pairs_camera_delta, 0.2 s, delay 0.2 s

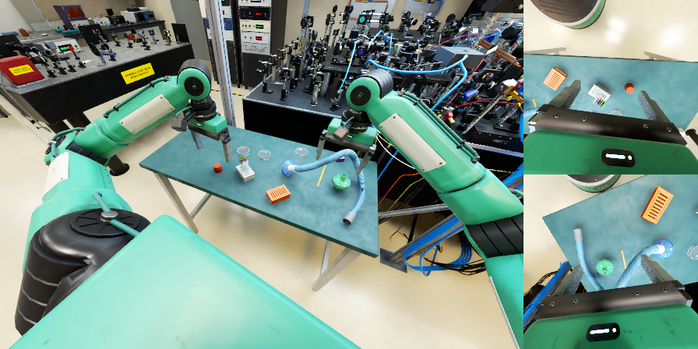R 231 -38 527, 0 69 73, -85 -38 36, 110. L -152 -73 552, 0 69 72, -85 -38 36, 110. Base. Camera 1284, 0 -69 -73

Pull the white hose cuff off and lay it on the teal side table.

R: position x=+0 y=+0 z=+0 rotation rx=+0.1 ry=+0.0 rz=+0.0 | L: position x=+0 y=+0 z=+0 rotation rx=+0.1 ry=+0.0 rz=+0.0 | base forward=-42 left=+100 turn_left=-9.3
